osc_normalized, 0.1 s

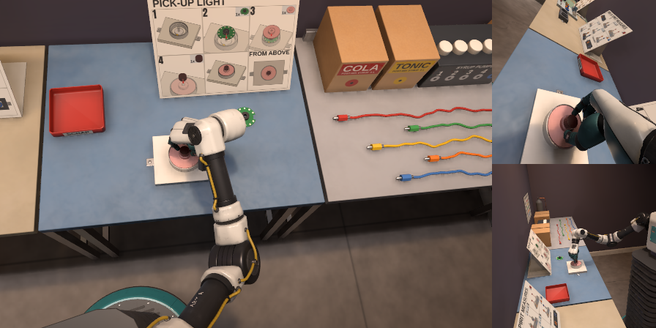R 504 -371 72, -1 0 -100, 60 80 -1, 19, tips 14 24 125, 15 70 125, 7 44 63, -10 42 56, -22 41 51. Base. Camera 82 -280 1075, 31 -22 -92, -32 -94 12

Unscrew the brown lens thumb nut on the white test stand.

[-0.002, 0.001, 0.005, -0.001, -0.004, -0.311, 0.59, 0.000, 0.000, 0.000, 0.000, 0.000, 0.000, 0.000, 0.000, 0.000, 0.000, 0.011, 0.021, 0.001, 0.006, 0.014, 0.000, 0.000, 0.000]
